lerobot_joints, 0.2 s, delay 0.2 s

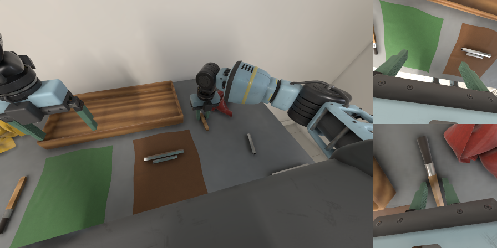R joints 94 33 -81 82 76 -87 49, 557 -196 16, 0 1 -100, -1 -100 -1, 33. L joints 137 48 -104 115 -72 88 -116, 431 217 220, 0 0 -100, 0 -100 0, 110. Torso joints 451. Base. Head -14 52. Camera 160 -19 499, 60 -15 -78, -25 -97 0
{"right_j1.pos": 93.7, "right_j2.pos": 33.0, "right_j3.pos": -80.7, "right_j4.pos": 82.5, "right_j5.pos": 75.8, "right_j6.pos": -87.4, "right_j7.pos": 49.2, "right_grip.pos": 30, "left_j1.pos": 137.5, "left_j2.pos": 48.1, "left_j3.pos": -104.4, "left_j4.pos": 114.7, "left_j5.pos": -72.0, "left_j6.pos": 88.0, "left_j7.pos": -116.0, "left_grip.pos": 100, "t1.pos": 451.3, "forward.pos": 0.0, "left.pos": 0.0, "turn_left.pos": 0.0, "pan.pos": -14.3, "tilt.pos": 51.6}

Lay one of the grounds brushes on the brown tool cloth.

{"right_j1.pos": 93.7, "right_j2.pos": 33.0, "right_j3.pos": -80.7, "right_j4.pos": 82.5, "right_j5.pos": 75.8, "right_j6.pos": -87.4, "right_j7.pos": 49.2, "right_grip.pos": 22, "left_j1.pos": 137.5, "left_j2.pos": 48.1, "left_j3.pos": -104.4, "left_j4.pos": 114.7, "left_j5.pos": -72.0, "left_j6.pos": 88.0, "left_j7.pos": -116.0, "left_grip.pos": 100, "t1.pos": 451.3, "forward.pos": -0.3, "left.pos": 0.0, "turn_left.pos": 0.0, "pan.pos": -14.3, "tilt.pos": 51.6}
